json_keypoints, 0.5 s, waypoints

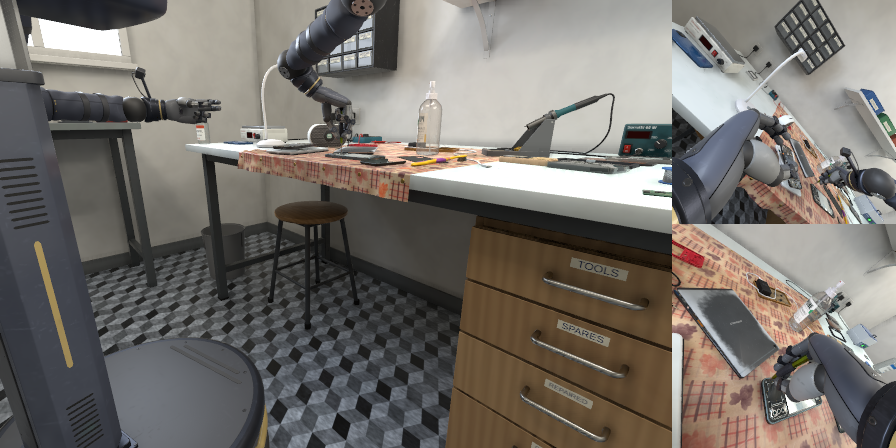R 585 -164 821, 11 -12 -99, 69 -70 16, 4, tips 14 37 124, 25 57 126, 6 53 125, -10 42 59, -21 41 54. L 471 229 904, 29 -96 0, -96 -29 0, 35, tips 15 -22 124, 24 -72 125, 6 -72 125, -10 -40 66, -22 -39 59. Base. Camera -283 -670 856, 82 49 -29, 52 -86 0
{"right": {"points": [571.2, -149.5, 939.0, 576.4, -155.7, 818.7, 592.7, -172.1, 822.5], "thumb": [13.6, 36.9, 123.8], "index": [24.7, 57.5, 126.0], "middle": [6.4, 53.4, 124.7], "ring": [-9.7, 41.6, 59.2], "little": [-21.4, 40.7, 53.9]}, "left": {"points": [436.3, 344.1, 904.1, 445.1, 221.3, 904.0, 497.6, 237.3, 904.1], "thumb": [15.4, -22.1, 124.1], "index": [23.6, -72.0, 125.2], "middle": [6.0, -71.9, 125.3], "ring": [-9.7, -39.9, 65.7], "little": [-21.6, -38.5, 59.3]}, "base": [0.0, 0.0, 0.000]}

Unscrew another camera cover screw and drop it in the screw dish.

{"right": {"points": [571.3, -149.5, 940.7, 577.7, -156.8, 820.7, 591.6, -170.8, 824.0], "thumb": [15.2, 46.6, 120.7], "index": [22.7, 49.6, 123.3], "middle": [6.4, 51.4, 123.7], "ring": [-9.9, 42.0, 57.7], "little": [-20.8, 41.3, 53.1]}, "left": {"points": [436.3, 344.0, 904.1, 445.2, 221.3, 904.0, 497.4, 237.2, 904.1], "thumb": [15.6, -22.1, 124.4], "index": [23.6, -71.5, 125.2], "middle": [6.0, -72.0, 125.3], "ring": [-9.8, -39.9, 65.7], "little": [-21.4, -39.0, 58.7]}}
